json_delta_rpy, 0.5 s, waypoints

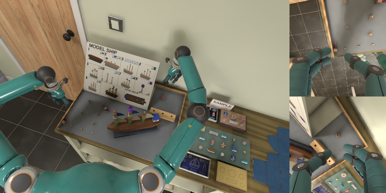R 629 -371 1018, 5 6 -100, 59 -80 -1, 24, tips 0 -21 145, 12 20 146, -12 20 146. L 487 218 985, 0 0 -100, -51 -86 0, 27, tips 0 22 145, 12 -22 146, -12 -22 147. Base. Camera -24 -144 1839, 55 -8 -83, -2 -100 8

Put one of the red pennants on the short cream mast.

{"right": {"position": {"x": 4.5, "y": 8.6, "z": -152.9}, "rotation": {"roll": -2.9, "pitch": 2.7, "yaw": -11.0}, "thumb": {"thumb_x": 0.0, "thumb_y": 0.3, "thumb_z": 0.6}, "index": {"index_x": 0.0, "index_y": -0.1, "index_z": 0.1}, "middle": {"middle_x": 0.0, "middle_y": -0.1, "middle_z": 0.1}}, "left": {"position": {"x": 0.1, "y": 0.1, "z": -0.1}, "thumb": {"thumb_x": 0.0, "thumb_y": 0.1, "thumb_z": 0.0}, "index": {"index_x": 0.0, "index_y": -0.1, "index_z": -0.1}, "middle": {"middle_x": 0.0, "middle_y": 0.1, "middle_z": -0.1}}, "base": {"forward": 0.0, "left": -0.1, "turn_left": 0.0}}
